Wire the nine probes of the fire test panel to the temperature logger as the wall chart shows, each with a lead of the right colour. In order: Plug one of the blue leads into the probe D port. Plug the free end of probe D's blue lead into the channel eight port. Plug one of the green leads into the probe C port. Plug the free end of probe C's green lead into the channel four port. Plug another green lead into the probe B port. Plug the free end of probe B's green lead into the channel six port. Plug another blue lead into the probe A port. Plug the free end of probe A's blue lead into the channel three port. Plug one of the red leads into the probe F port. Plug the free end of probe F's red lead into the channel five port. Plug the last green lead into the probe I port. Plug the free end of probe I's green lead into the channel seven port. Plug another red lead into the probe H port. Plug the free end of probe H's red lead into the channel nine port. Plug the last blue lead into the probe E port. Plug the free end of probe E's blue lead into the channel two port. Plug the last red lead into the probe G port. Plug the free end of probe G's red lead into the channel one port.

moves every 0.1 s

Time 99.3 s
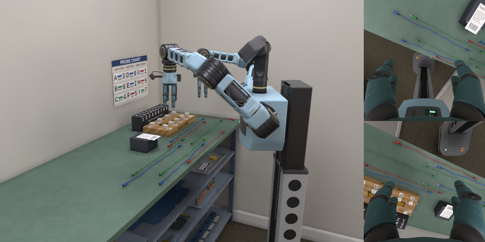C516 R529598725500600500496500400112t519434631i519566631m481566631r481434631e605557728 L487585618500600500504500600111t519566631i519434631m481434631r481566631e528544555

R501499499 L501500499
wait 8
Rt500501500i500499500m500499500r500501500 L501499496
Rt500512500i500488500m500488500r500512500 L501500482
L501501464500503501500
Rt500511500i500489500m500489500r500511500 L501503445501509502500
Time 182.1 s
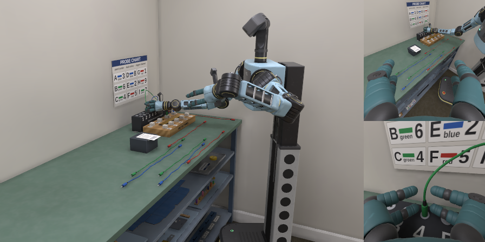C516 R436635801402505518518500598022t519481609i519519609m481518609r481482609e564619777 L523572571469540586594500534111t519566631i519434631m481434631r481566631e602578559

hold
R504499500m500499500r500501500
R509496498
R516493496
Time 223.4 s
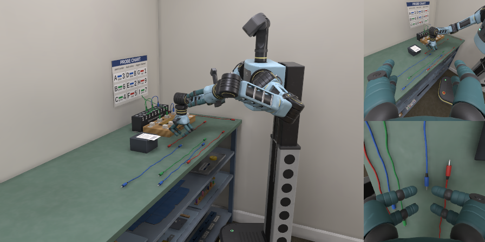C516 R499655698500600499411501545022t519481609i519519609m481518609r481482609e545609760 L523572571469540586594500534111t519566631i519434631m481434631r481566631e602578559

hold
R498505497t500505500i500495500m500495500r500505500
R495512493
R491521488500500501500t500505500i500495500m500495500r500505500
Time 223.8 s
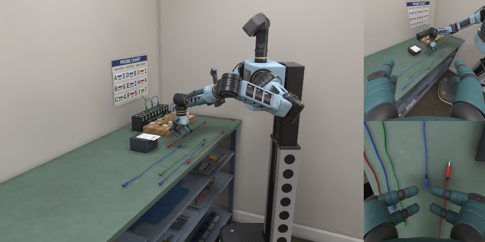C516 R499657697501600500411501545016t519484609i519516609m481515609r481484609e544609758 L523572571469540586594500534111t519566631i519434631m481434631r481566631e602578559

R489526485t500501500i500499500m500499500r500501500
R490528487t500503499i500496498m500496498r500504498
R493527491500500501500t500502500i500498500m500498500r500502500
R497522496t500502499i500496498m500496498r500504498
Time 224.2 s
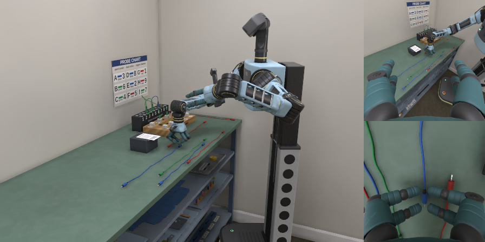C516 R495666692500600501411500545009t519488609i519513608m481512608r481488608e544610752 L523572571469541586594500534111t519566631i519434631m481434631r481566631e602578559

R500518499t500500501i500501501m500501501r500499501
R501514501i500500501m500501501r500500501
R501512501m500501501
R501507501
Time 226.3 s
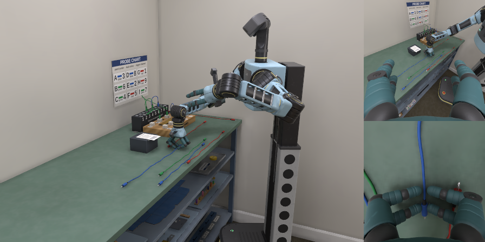C516 R495672692500600500411499545008t519488609i519512609m481512609r481488609e544611750 L523572571469540586594500534111t519566631i519434631m481434631r481566631e602578559

R501504501
Rt500505500i500495500
Rt500505500i500495500
Rt500505500i500495500
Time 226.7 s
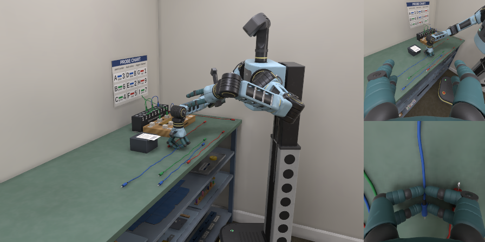C516 R495672692499600500411499545000t519493609i519508609m481512609r481488609e544611750 L523572571469540586594500534111t519566631i519434631m481434631r481566631e602578559

Rt500501500i500499500
Rt500504497i500493495m500493496r500507496
R501502502t500508493i500487490m500487491r500513491
R501496501t500511490i500483485m500483486r500517486
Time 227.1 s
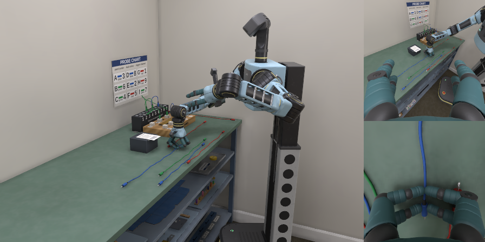C516 R495672692499600500411499545000t519494609i519507609m481511608r481489608e544611750 L523572571469540586594500534111t519566631i519434631m481434631r481566631e602578559

R501488502t500510491i500484486m500484487r500516487
R502480503
R505474506e499497507
R514472517e504501520
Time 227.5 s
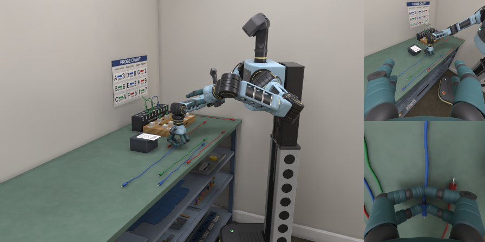C516 R495667693499600500411499545000t519495608i519507608m481510608r481490608e544610752 L523572571469540586594500534111t519566631i519434631m481434631r481566631e602578559

R525472531e511503535
R535477546500499500500i500485487e520504551
R542483557e528502559
R545489564501500499500e534499563
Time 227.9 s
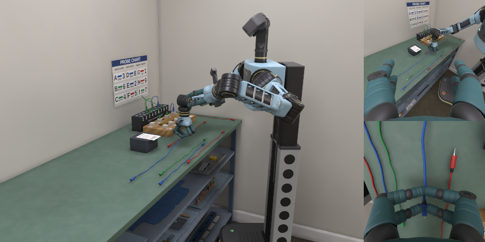C516 R504658705498600500410498544000t519495608i519506608m481510608r481490608e550611768 L523572571469540586594500533111t519566631i519434631m481434631r481566631e602578559

R546493567501501498500e539494563
R545496568501503498500e544487562
R544498568501503498500
R542499570501504498500
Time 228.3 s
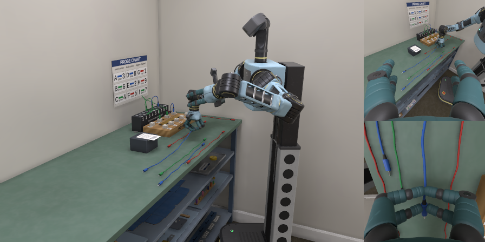C516 R519656728499600500411499546000t519495608i519506608m481510608r481490608e564608790 L523572571469540586594500533111t519566631i519434631m481434631r481566631e602578559

R539500571501505498500
R533500572501507498500
R527500570500509499500
R517497562495511502500
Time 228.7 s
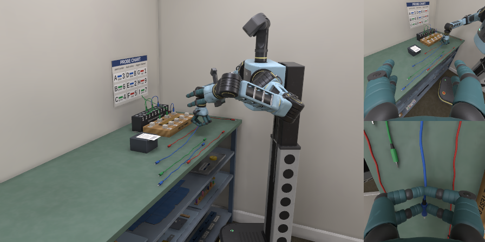C516 R530656751500600500415499553000t519495608i519506608m481510608r481490608e581591807 L523572571469540586594500533111t519566631i519434631m481434631r481566631e602578559

R506493552490512506500
R495488540485513511500
R486483532482514515500
R476477525479516520500
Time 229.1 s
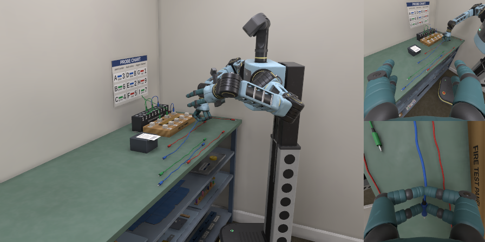C516 R530653766489598487424500564000t519495608i519506608m481510608r481490608e592567814 L523572571469540586594500534111t519566631i519434631m481434631r481566631e602578559

R467471522477517524500
R457464519475520529500
R450458517475522533500
R444455514476523537500
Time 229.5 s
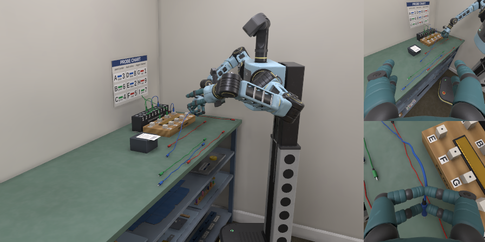C516 R516642771457584467439500579000t519495608i519506608m481510608r481490608e598552812 L523572571469540586594500534111t519566631i519434631m481434631r481566631e601578559

R441455511478524538500
R439457506481524539500
R438460501484524539500
R436464496487524538500
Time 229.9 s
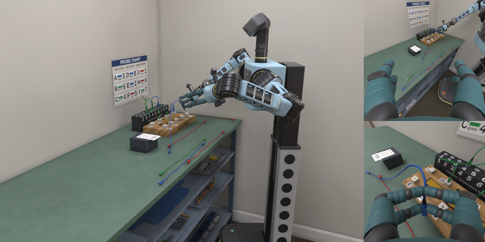C516 R495627773418548467463499593000t519495608i519506608m481510608r481490608e598556813 L523572571469541586594500534111t519566631i519434631m481434631r481566631e601578559

R433470493490525536500
R431478489493525531500
R429489486496525524500
R430505483498523515500
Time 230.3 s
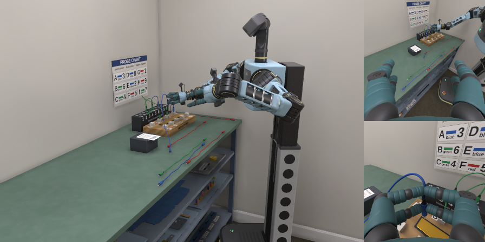C516 R470617771401512490490500599000t519495608i519506608m481510608r481490608e587582811 L523572571469541586594500534111t519566631i519434631m481434631r481566631e601578559

R433520481500519507500
R447535481500513503500
R462543484500508501500
R480540489
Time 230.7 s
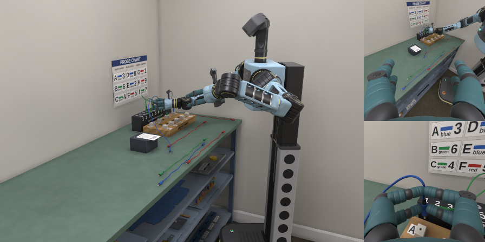C516 R451626766400505508508499600000t519495608i519506608m481510608r481490608e571604797 L523572571469541586594500534111t519566631i519434631m481434631r481566631e602578559

R491532494
R497525496
R499521498
R499515499
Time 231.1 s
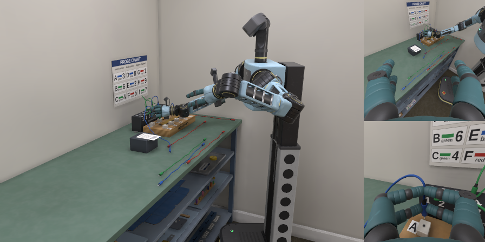C516 R448636765401505509509500600000t519495608i519506608m481510608r481490608e568609791 L523572571469540586594500534111t519566631i519434631m481434631r481566631e602578559

hold
hold
hold
hold
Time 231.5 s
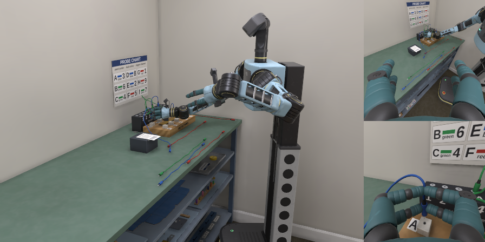C516 R448638765401505509509500600000t519495608i519506608m481510608r481490608e568610790 L523572571469540586594500534111t519566631i519434631m481434631r481566631e602578559

hold
hold
hold
hold
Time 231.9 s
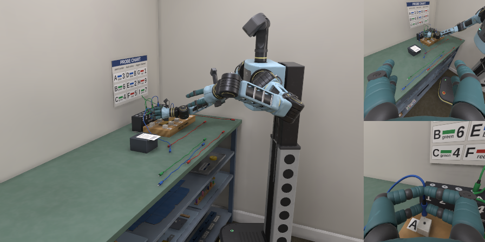C516 R448638765401505509509500600000t519494608i519506608m481510608r481490608e568610790 L523572571469540586594500534111t519566631i519434631m481434631r481566631e602578559

hold
hold
hold
hold
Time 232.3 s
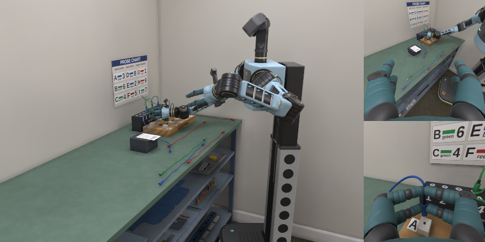C516 R448638765401505509509500600000t519494608i519506608m481510608r481490608e568610790 L523572571469540586594500534111t519566631i519434631m481434631r481566631e602578559

hold
hold
hold
hold
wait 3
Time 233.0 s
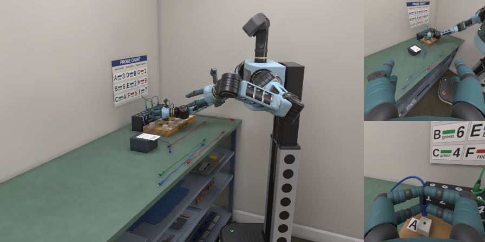C516 R448638765401505509509500600000t519494608i519506608m481510608r481490608e568610790 L523572571469540586594500534111t519566631i519434631m481434631r481566631e602578559

hold
hold
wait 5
R502501501
R502503501
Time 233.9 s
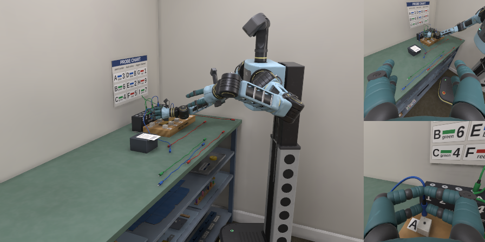C516 R448639765401505509509500600000t519494608i519506608m481510608r481490608e568610790 L523572571469540586594500534111t519566631i519434631m481434631r481566631e602578559

R502505501
R502506500
R502507500499500500500
R502507500
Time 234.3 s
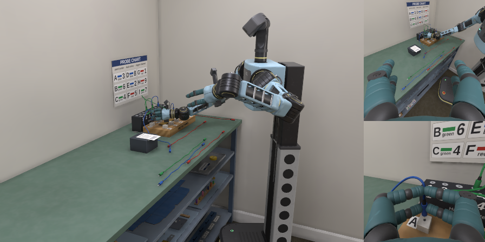C516 R448641765401505509509500600000t519494608i519506608m481510608r481490608e568611790 L523572571469540586594500534111t519566631i519434631m481434631r481566631e602578559

R501507501
R501506501
R501506501
R501507501
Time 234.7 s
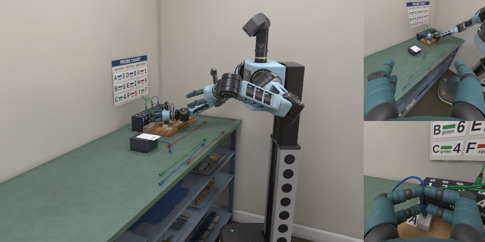C516 R448642765401505509509500600000t519494608i519506608m481510608r481490608e568612789 L523572571469540586594500534111t519566631i519434631m481434631r481566631e602578559

R501509501
R501510501
R501510501
R501511501
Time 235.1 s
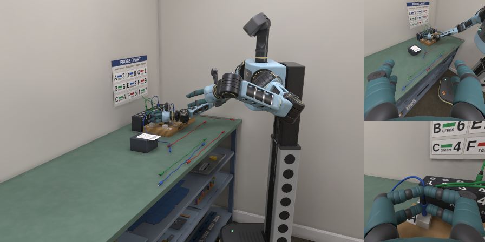C516 R448644765401505509509500600000t519494608i519506608m481510608r481490608e568612788 L523572571469540586594500534111t519566631i519434631m481434631r481566631e602578559

R500511501
hold
R500505501
R500503501
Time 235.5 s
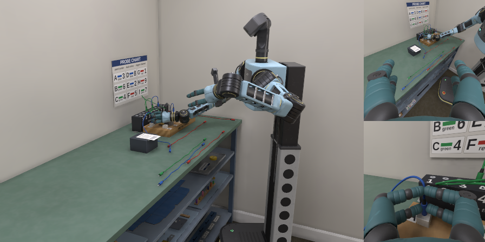C516 R448645765401505509509501600000t519494608i519506608m481510608r481490608e568613787 L524572571469540586594501534111t519566631i519434631m481434631r481566631e602578559

R500501501
R500499501
hold
R500499501
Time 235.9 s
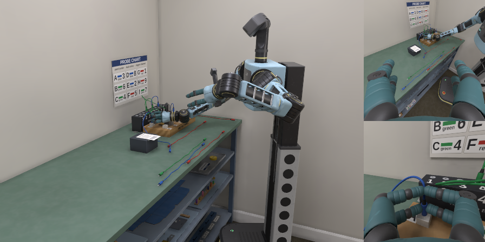C516 R448645765401506509509501600000t519494608i519506608m481510608r481490608e568613788 L523572571469540586594500534111t519566631i519434631m481434631r481566631e601578559

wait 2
Rt500510492i500486488m500485488r500515488
Rt500504495i500492492m500491492r500509492
Rt500494499i500504498m500501498r500499498
Rt500488501i500512501m500508501r500492501
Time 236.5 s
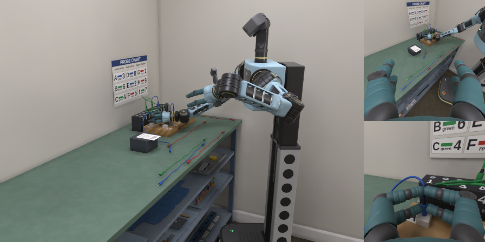C516 R448645765401505509509500600000t519493608i519506607m481510608r481489608e568612788 L523572571469540586594500534111t519566631i519434631m481434631r481566631e602578559

Rt500487501i500514502m500509501r500492501
Ri500511503m500509502r500492502
Rt500497500i500505501m500504501r500496501
Ri500501500r500499500
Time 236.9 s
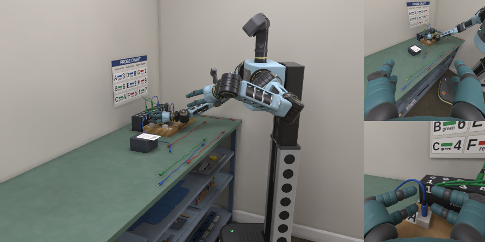C516 R448645765401505509509500600022t519481609i519519609m481519609r481481609e568612788 L523572571469540586594500534111t519566631i519434631m481434631r481566631e602578559

R503499500m500499500
R508497500
R514494499
R520489497
